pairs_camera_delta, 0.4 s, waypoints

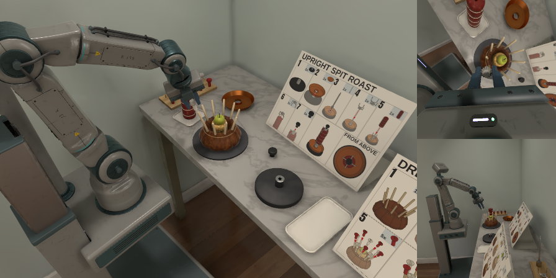R -51 -118 1007, 22 43 87, 92 -38 -5, 24. Base. Camera 786, -7 -74 -67

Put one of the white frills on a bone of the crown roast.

position x=+19 y=+29 z=+8 rotation rx=+0.4 ry=+1.4 rz=-0.1 grip=-4 | base forward=+0 left=+0 turn_left=+0.0
